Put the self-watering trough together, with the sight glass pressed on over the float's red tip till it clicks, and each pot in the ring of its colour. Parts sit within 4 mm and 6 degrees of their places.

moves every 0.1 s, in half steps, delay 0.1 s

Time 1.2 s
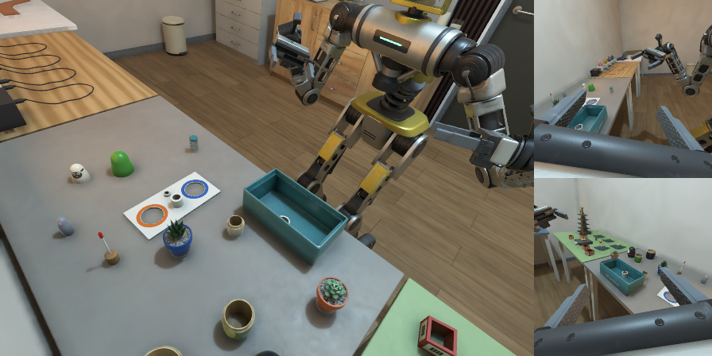C543 R526575441505518402406468489110e555625518 L597570374414507551550533580110e675611394

hold
B504500504
B516500515
B531501529
B544502541
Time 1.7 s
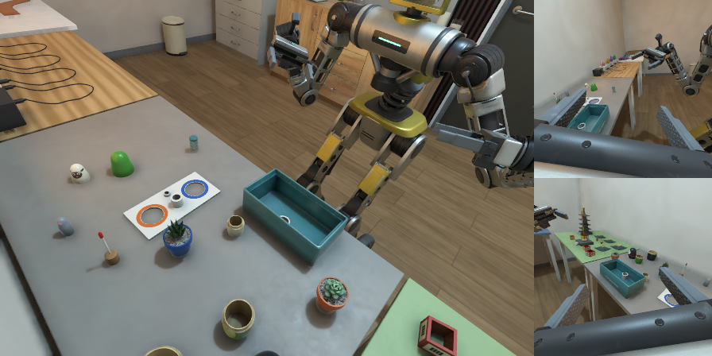C543 R524574436508518402406467487110e552625515 L597570371413507548548533582110e674611394

R499502496 L500502497 B552502550
B557502554
B557503554
B553503550
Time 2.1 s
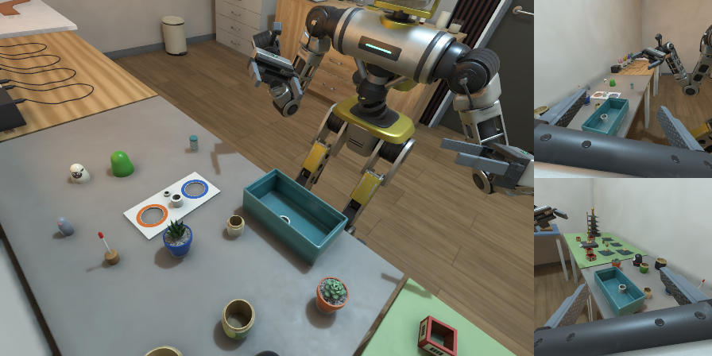C543 R513575402525518405410468471110e526625483 L597571351406507532533533589110e669611387

B544502542
B531501530
B516500516
R501498504 L500498503
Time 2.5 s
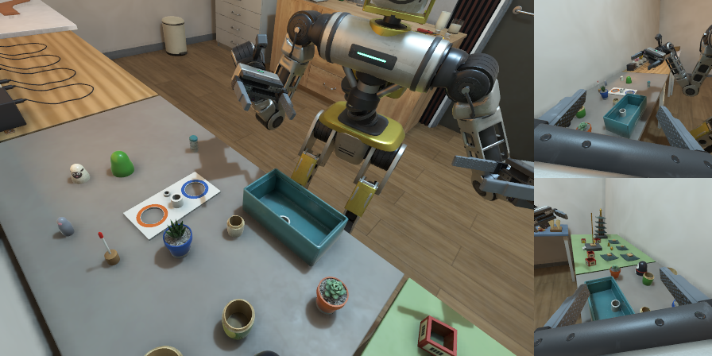C543 R510575382534518408413468462110e515625465 L598571339403507523524532592110e666611382

hold
hold
hold
hold
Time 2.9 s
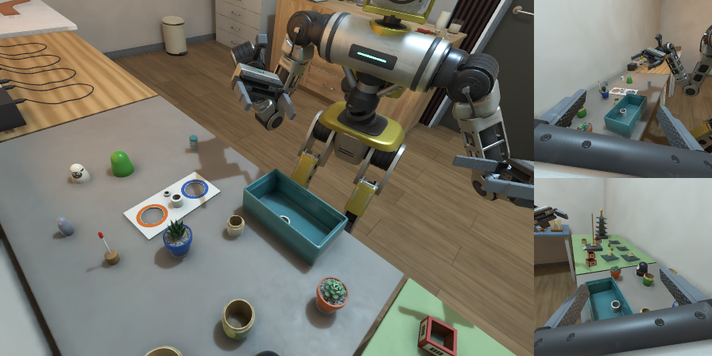C543 R510575383534518408413468462110e515625466 L598571340403507523524533591110e666611382

hold
R488504490503504500500
R472510480504510499489
R451518466507516496500
R435526455511520495482
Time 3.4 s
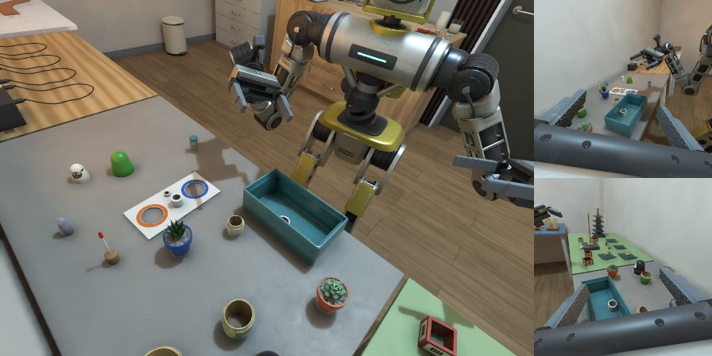C543 R507576381530520407412469465108e514625465 L598571340403507523524533591110e666611382

R423530446514524495500e481492466
R418530443514528495491e484490460
R416532441514528492500e483488459
R415532440513528490491e481486457
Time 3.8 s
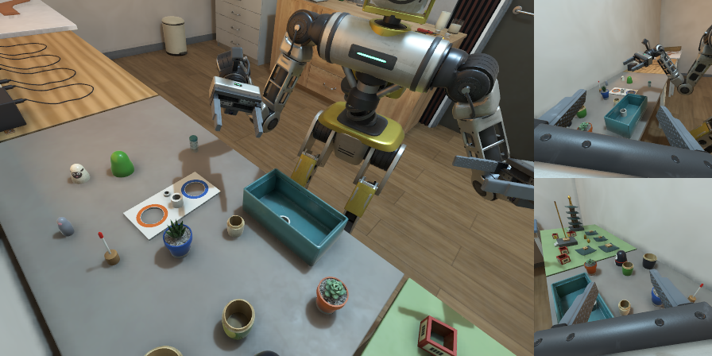C543 R489583368513529405405476480081e509622455 L598570340403507523524533591110e666611382

R415532440512528492500e483484456
R416530441512528492491e484480454
R416530441513528490500e484478452
R416532441512528489492e483474450
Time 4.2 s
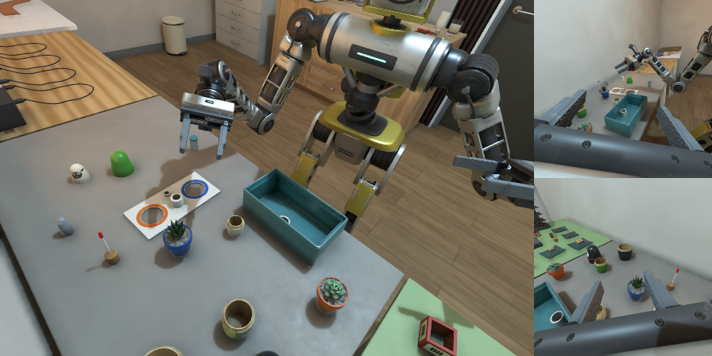C543 R473589356498536407402483496063e506619448 L598570340403507523524533591110e666611382

R415532443512528489500e483472450
R416530444512528489491e483468447
R418530443509528489500e479462449
R421530443509528489490e463456464
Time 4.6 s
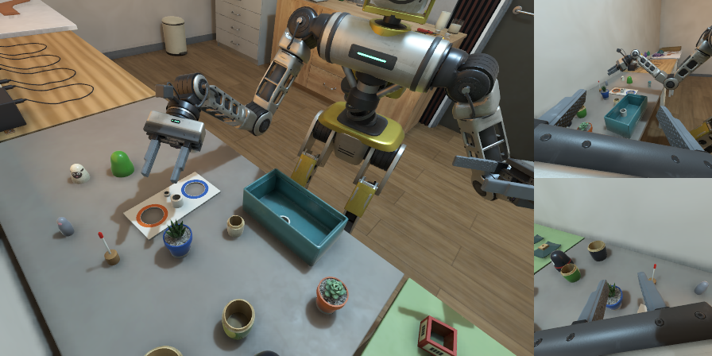C543 R452597342481547413402492517046e500611434 L598571340403507523524533591110e666611382

R425528447509526489500e445448478
R429526455506524489500e444444485
R444520465503518492500e456452486
R462512478503512494500e472466491
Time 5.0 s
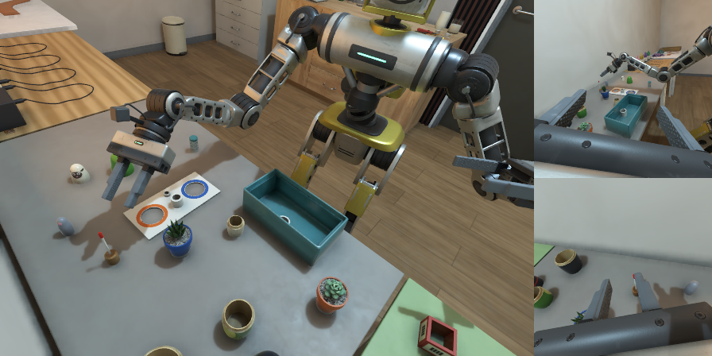C543 R438602332471553420405498533036e491602431 L598570340403507523524533591110e666611382

R482506490e485482495
hold
hold
hold
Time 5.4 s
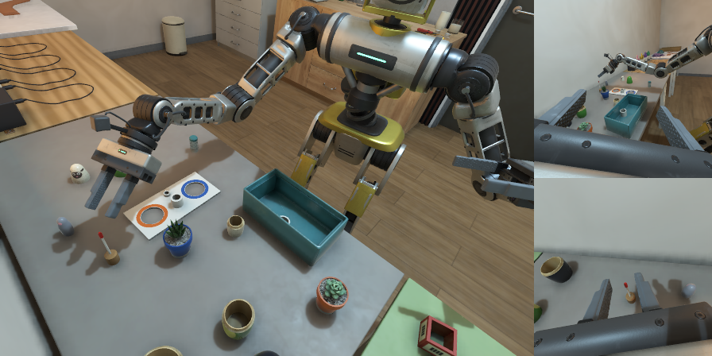C543 R433604329468555422407500538036e487597429 L598570340403507523524533591110e666611382

R499516493e496496501
R496532484500502500488e493492501
R492542480
R491546479
